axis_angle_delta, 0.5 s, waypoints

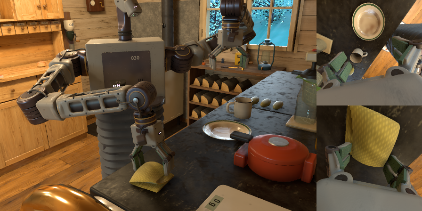R 583 66 919, 7 11 -99, -56 -82 -13, 95. L 288 398 1153, 0 0 -100, 0 -100 0, 112. Camera 1309 7 1383, -94 10 -34, 12 99 -3

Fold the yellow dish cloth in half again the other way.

right position: 0.1 0.3 -0.2; rotation: -0.84 0.54 -0.01 4.0
left position: 0.0 0.0 0.0; rotation: 0.54 -0.83 -0.14 0.1
